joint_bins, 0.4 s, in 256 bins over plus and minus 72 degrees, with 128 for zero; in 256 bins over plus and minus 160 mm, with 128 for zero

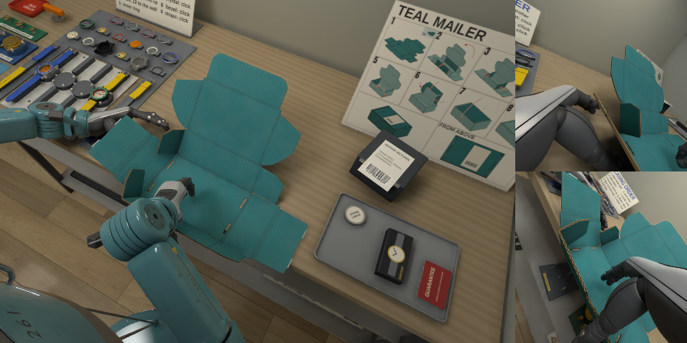R joints 24 13 -57 119 -3 -91 35, 372 -14 35, 4 -11 -99, 92 40 -1, 96, tips 16 -12 123, 21 105 125, 4 106 125. L joints 35 45 -58 70 -21 35 143, 499 172 29, -9 -95 -31, -100 9 0, 96, tips 15 12 123, 21 -104 125, 4 -106 125. Torso joints 359. Base. Camera 208 -257 652, 47 21 -86, 47 -88 4

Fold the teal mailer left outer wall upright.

124 130 125 121 123 139 132 255 127 128 128 128 128 128 128 128 128 128 127 128 127 128 129 128 255 128 128 128 128 128 128 128 128 128 128 128 128 128
